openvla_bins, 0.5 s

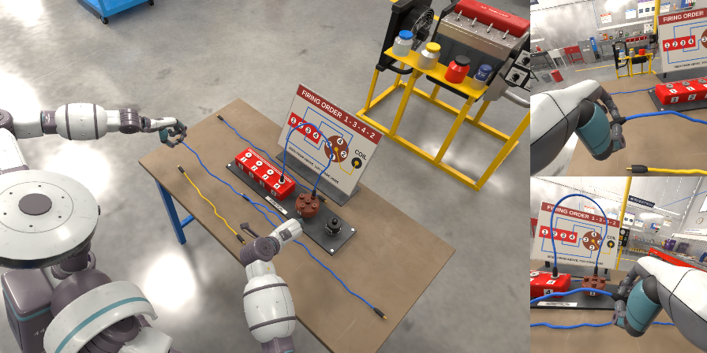R 90 200 1395, 11 16 98, 87 -49 -2, 1, tips 23 43 132, 27 72 134, 9 56 79. L -380 -154 1686, 39 67 63, -55 72 -42, 0, tips 23 -43 132, 28 -72 135, 9 -56 79. Base. Camera 1369, 0 -62 -79

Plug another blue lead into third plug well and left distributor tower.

148 117 121 180 149 172 0 128 128 128 128 128 128 128 128 128 174 130 112 103 153 89 0 128 128 128 128 128 128 128 128 128 128 128 128
